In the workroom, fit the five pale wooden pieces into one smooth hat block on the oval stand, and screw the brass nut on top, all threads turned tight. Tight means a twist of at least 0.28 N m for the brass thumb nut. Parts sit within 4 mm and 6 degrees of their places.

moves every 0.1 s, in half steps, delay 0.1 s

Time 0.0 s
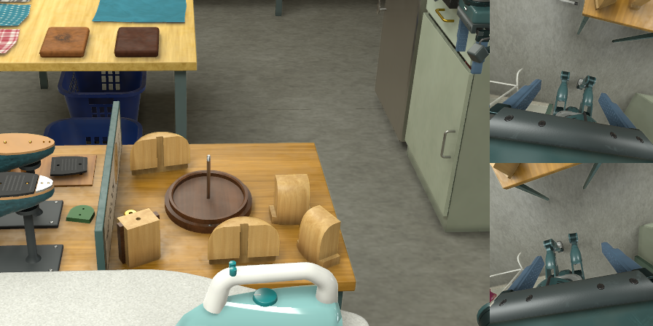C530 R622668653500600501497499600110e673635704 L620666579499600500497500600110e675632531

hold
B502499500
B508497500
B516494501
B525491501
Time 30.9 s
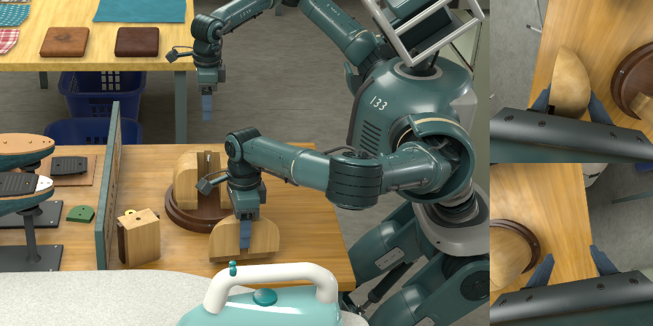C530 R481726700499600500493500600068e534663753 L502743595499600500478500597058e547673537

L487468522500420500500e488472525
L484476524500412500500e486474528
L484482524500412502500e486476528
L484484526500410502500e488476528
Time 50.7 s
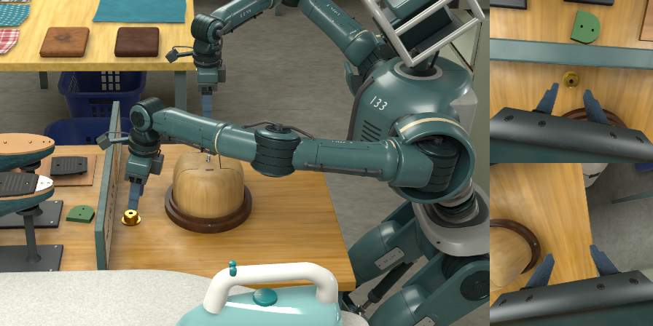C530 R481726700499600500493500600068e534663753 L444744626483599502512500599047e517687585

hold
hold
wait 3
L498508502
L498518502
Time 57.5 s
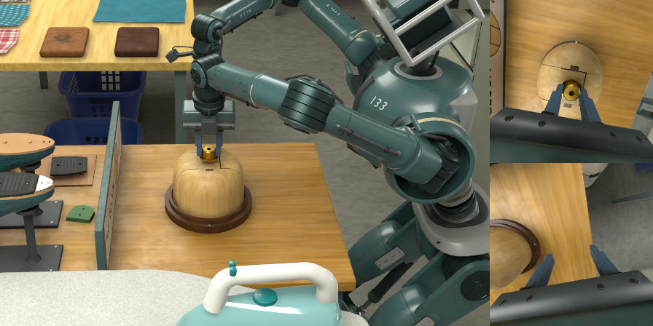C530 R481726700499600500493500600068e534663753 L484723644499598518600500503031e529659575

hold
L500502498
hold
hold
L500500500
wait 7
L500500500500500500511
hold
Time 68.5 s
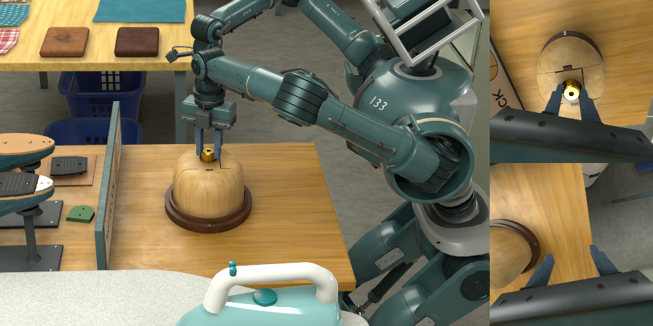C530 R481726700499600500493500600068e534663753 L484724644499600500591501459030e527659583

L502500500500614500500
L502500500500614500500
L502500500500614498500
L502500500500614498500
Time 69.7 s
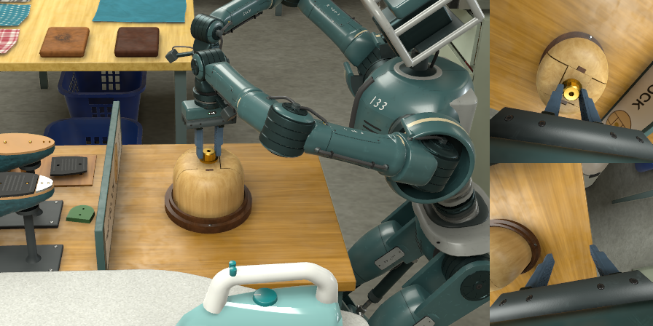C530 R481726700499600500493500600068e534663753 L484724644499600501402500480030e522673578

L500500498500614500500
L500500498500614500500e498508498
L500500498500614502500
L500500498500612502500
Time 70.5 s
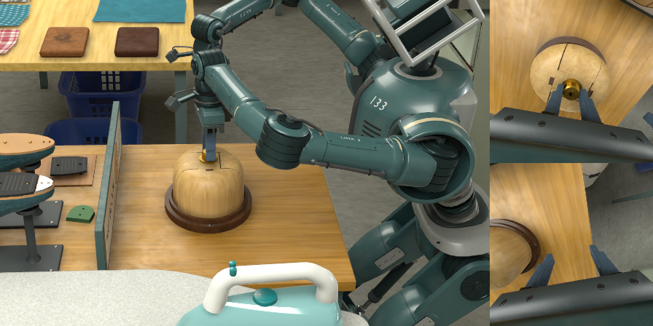C530 R481726700499600500493500600068e534663753 L484724644500600501490499599030e520679578

L500500500500612500500
L500500500500600500500
L500500500500584500500
L500500500500562500500
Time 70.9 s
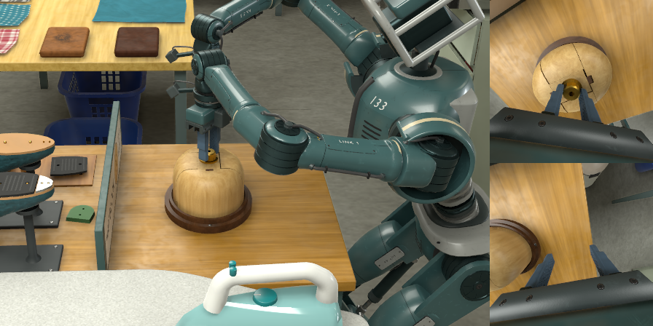C530 R481726700499600500493500600068e534663753 L484724644500600501562500579030e519681578

L500500500500542500511
L500500500500522500500
hold
hold
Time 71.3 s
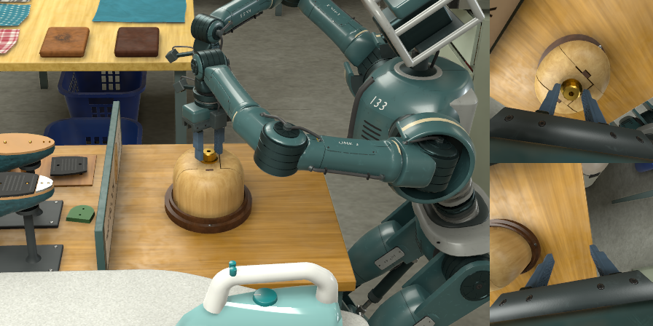C530 R481726700499600500493500600068e534663753 L484724644500600501580500560041e519682578

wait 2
L500500500500454500500e502488500
L500500500500408500500
L500498500500386500500
L500500500500386500500
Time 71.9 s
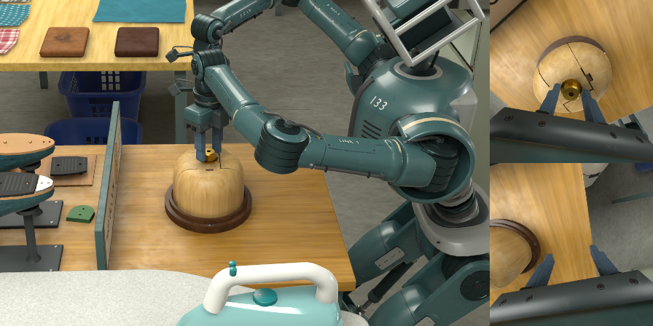C530 R481726700499600500493500600068e534662753 L484724644499600501557500582041e520681578

L500500500500386500500
L500500500500386500500
L500500500500386500500
L500500500502386500500e504482501
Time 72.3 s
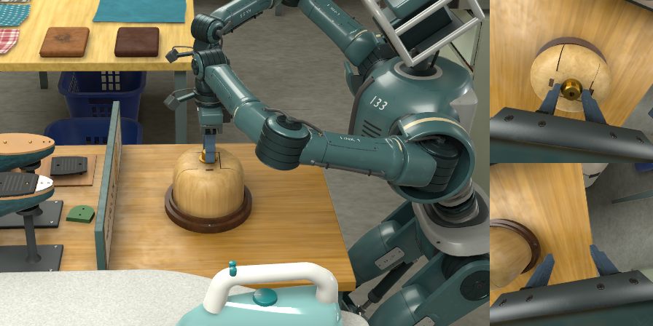C530 R481726700499600500493500600068e534663753 L484724644499600500477500597041e520679578

L500500500502386500500
L500498500500386500500
L500500500500386498500
L500500500500386500500
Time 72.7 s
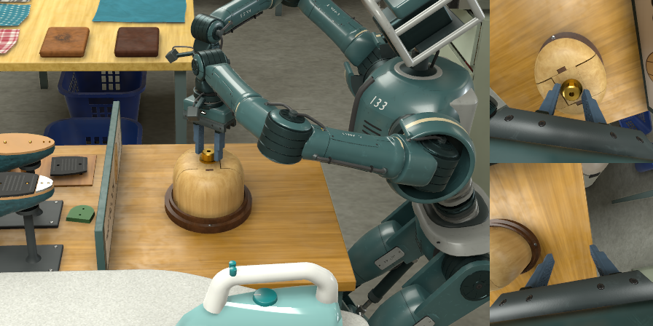C530 R481726700499600500493500600068e534663753 L484724644499600500412499548041e521675578

L500500500500386500500
L500500500500386500500
L500500500500386500500e508480501
L500500500500388500500
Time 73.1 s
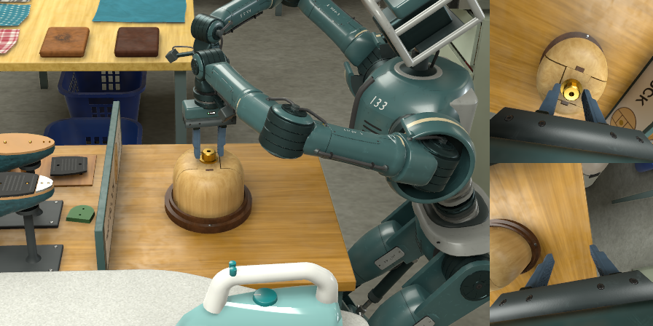C530 R481726700499600500493500600068e534663753 L484724644500600500406500467041e522673578

L502498500500386500500
L500500500500386500500
L500500500500386500500
L500500500500386500500e509476505
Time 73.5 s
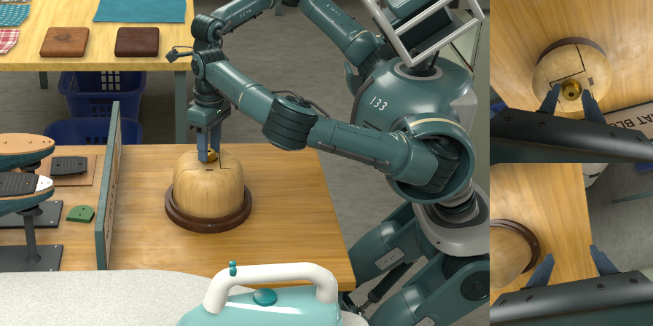C530 R481726700499600500493500600068e534663753 L484724644500600500461500408041e523669579

L500500500500388500500
L500500500500388500500
L500500500500386500500
L500500500500386500500
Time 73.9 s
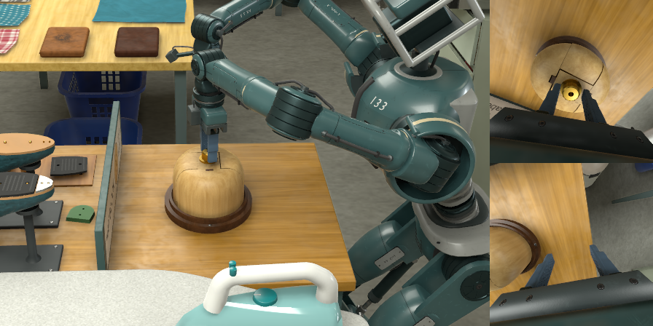C530 R481726700499600500493500600068e534663753 L484724644500600500542500409041e525664580

L500500500500386500500
L500500500500386500500
L500500500500386500500e514472512
L500500500500394500500
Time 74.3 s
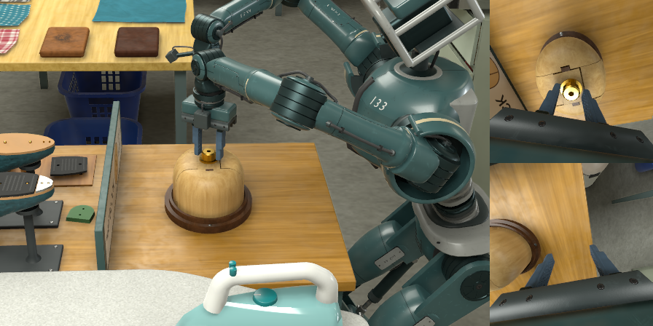C530 R481726700499600500493500600068e534663753 L484724644499600500596501470041e527660582

L500500500500432500500
hold
L500500500500496500500
L502498500500500500460
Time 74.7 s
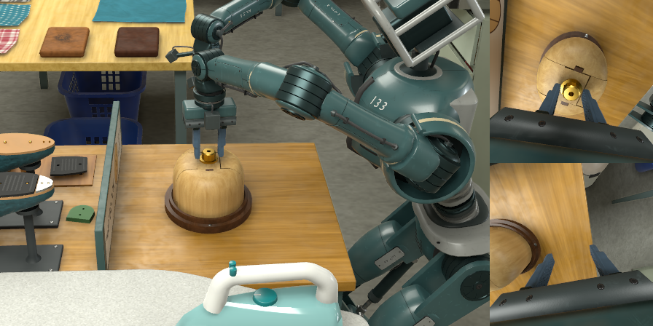C530 R481726700499600500493500600068e534663753 L484724644499600500598501521041e529656584

hold
L500500500
hold
hold
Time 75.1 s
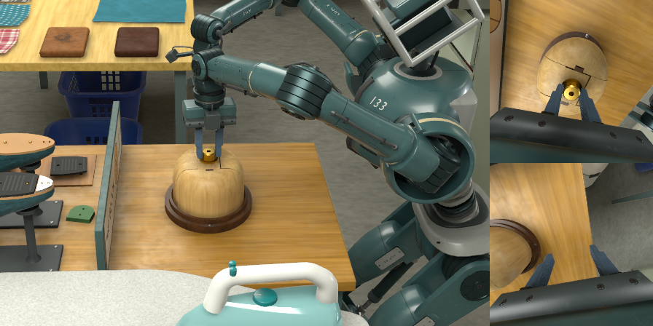C530 R481726700499600500493500600068e534663753 L484724644499600500598501521030e529656584

hold
L502500500500546500500
L502500500500594500500
L502500500500612500500
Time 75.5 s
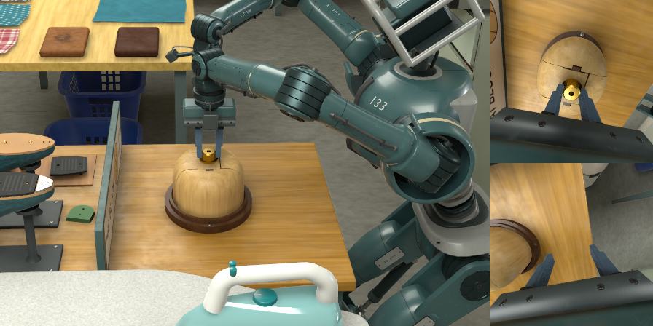C530 R481726700499600500493500600068e534663753 L484724644499600500600501499030e528657584

L502500500500614500500
L502500500500616500500
L502500500500616500500
L502500500500616500500
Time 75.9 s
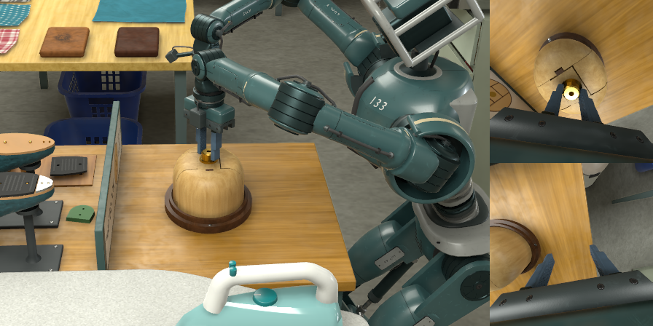C530 R481726700499600500493500600068e534663753 L484724644499600500567501426030e526662581

L502500500500616500500
L502500500500614500500e493516495
L502500500500614500500
L502500498500616500500
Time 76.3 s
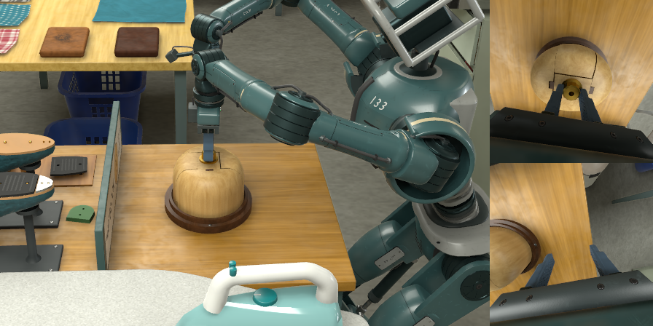C530 R481726700499600500493500600068e534663753 L484724644499600501490500400030e524667579

L502500498498618500500
L502500498498616500500
L502500498498614500500
L502500498498616500500
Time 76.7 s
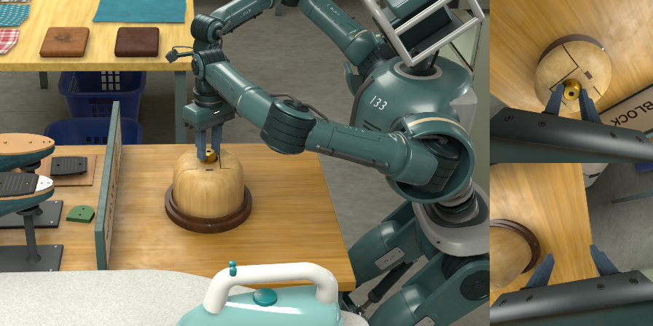C530 R481726700499600500493500600068e534662753 L484724644499600501419500441030e522671578

L502500498498616500500
L502500498500614500500e496512497
L500500498500616500500
L500500498500614500500
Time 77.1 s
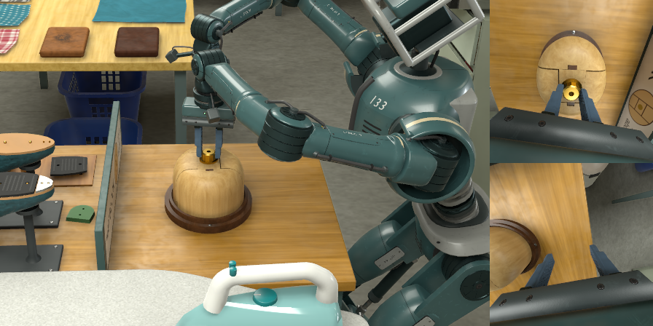C530 R481726700499600500493500600068e534662753 L484724644499600501402499520030e521675578

L500500498500614500500
L500500498500614500500
L500500498500616502500
L500500498500612502500
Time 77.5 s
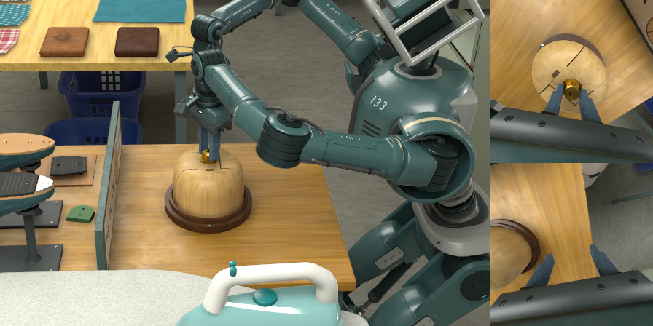C530 R481726700499600500493500600068e534662753 L484724644500600501450499587030e520678578

L500500500500614500500e498508502
L500500500500614500500
L500500500500612500500
L500500500500602502500
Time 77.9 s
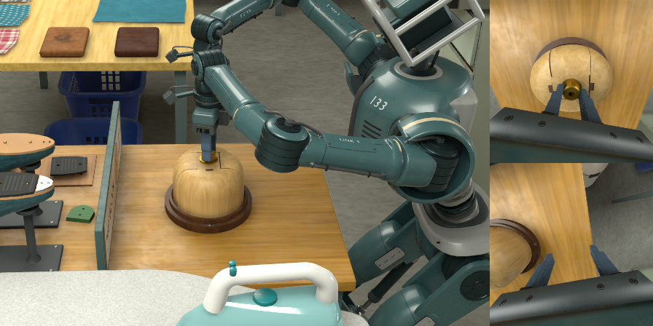C530 R481726700499600500493500600068e534663753 L484724644500600501531499595030e520680578

L500500500500586502500
L500500500500562500500
L500500500498542500511
L500500500498520500500
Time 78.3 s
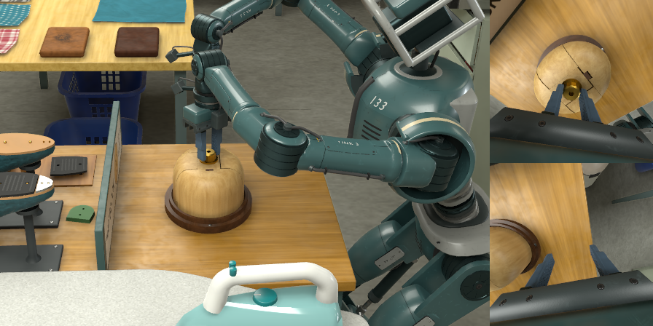C530 R481726700499600500493500600068e534663753 L484724644500600501576500564030e519682578

L500500500500506500500
hold
hold
hold
L500500500500454500500
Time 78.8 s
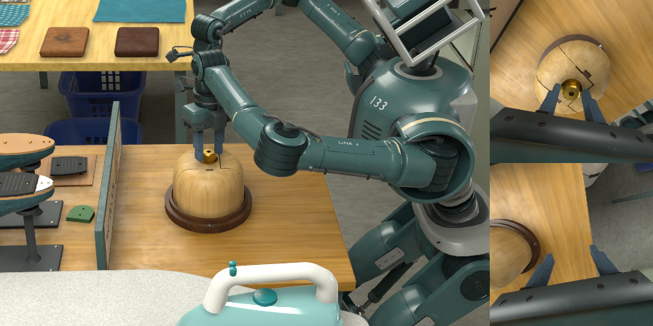C530 R481726700499600500493500600068e534663753 L484724644500600501580500560041e519682578

L500500500500408500500e505486497
L500500500500388500500
L500500500500386500500
L500500500500386500500
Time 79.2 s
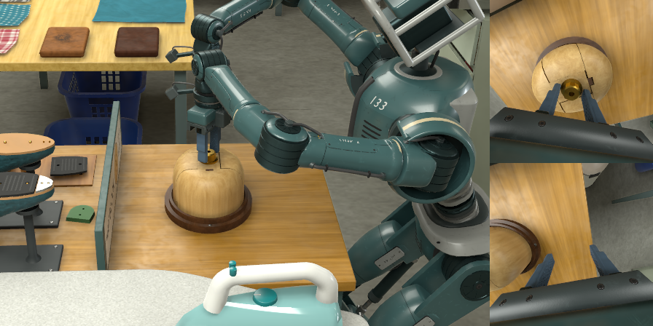C530 R481726700499600500493500600068e534663753 L484724644499600500539500592041e520680578

L500500500500388500500
L500500500500384500500
L500500500502386500500
L500500500502386500500e504484499
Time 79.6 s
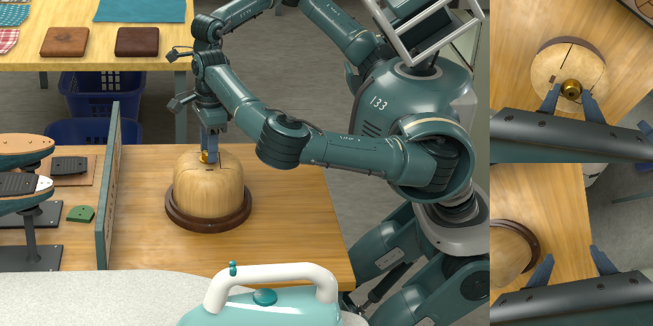C530 R481726700499600500493500600068e534663753 L484725644499600500458500591041e520678578

L500500500500386500500
L500500500500384500500
L500502500500386500500
L500500500502386500500
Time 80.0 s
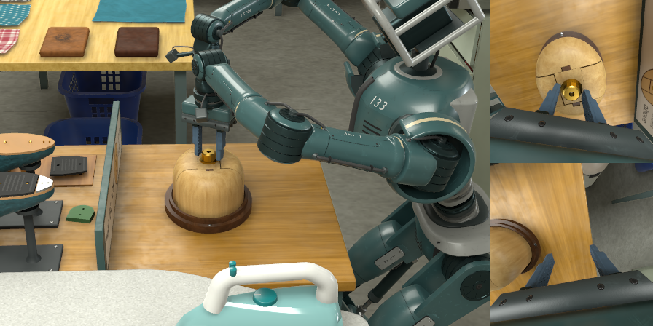C530 R481726700499600500493500600068e534663753 L484725644499600500404499529041e521675578

L500500500502388500500e506480501
L500500500500386500500
L500500500500386498500
L500500500500386500500
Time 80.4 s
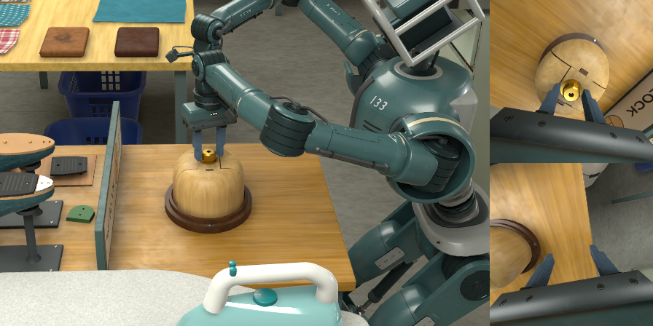C530 R481726700499600500493500600068e534662753 L484725644499600500414499448041e522672578

L500500500500386500500
L502500500500386500500
L500500500500386500500
L500500500500386500500e509476507
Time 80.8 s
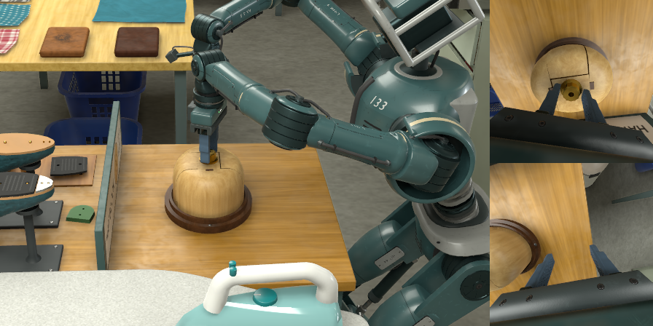C530 R481726700499600500493500600068e534663753 L484725644499600500481500402041e523669579

L500500500500386500500
L500500500500386500500
L500500500500386500500
L500500500500384500500
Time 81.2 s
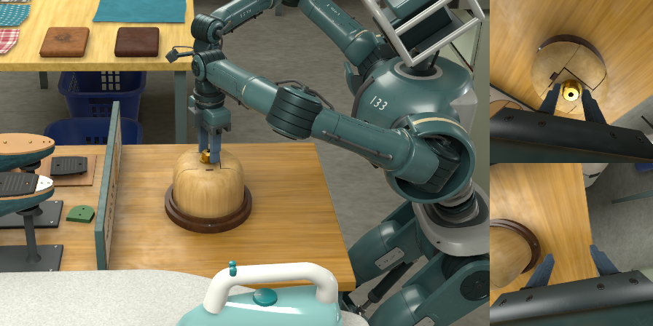C530 R481726700499600500493500600068e534663753 L484725644499600500560500420041e525664581

L502500500500386500500
L500500500500388500500e514472512
L500500500500396500500
L500500500500434500500
